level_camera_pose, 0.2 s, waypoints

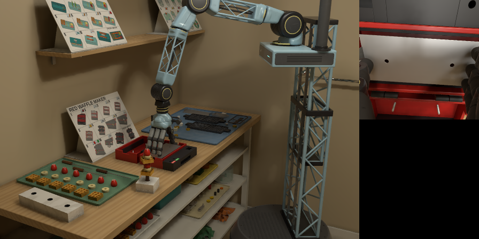R -81 751 2003, 2 100 1, -48 2 -88, 152, tips 0 -88 177, 30 90 178, 0 90 178, -30 90 178. Camera 825, 0 29 96, 100 0 0
R480688751502600501452502412152t500500500i500500500m500500500r500500500

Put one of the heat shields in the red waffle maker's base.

R480689751t500474486i500509496m500514493r500512494
